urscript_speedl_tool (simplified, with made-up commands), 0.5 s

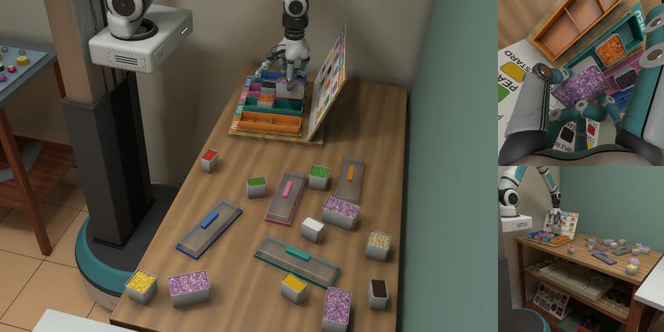R 147 810 1400, 1 100 -1, 19 0 98, 51, tips 0 -36 148, 110 -36 130, 17 27 148, -19 26 147, 20 7 94. Base. Camera 954, 1 64 77, 100 -2 0

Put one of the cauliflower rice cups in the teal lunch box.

speedl(in_tool([0.005, 0.007, 0.032, 0.00, 0.01, -0.04]), a=5)
rq_move(197)
set_thumb([0.000, 0.000, 0.000])
set_index([0.000, 0.000, 0.000])
set_middle([0.000, 0.000, 0.000])
set_ring([0.000, 0.000, 0.000])
set_little([0.000, 0.000, 0.000])
set_base([0.000, 0.000, 0.000])
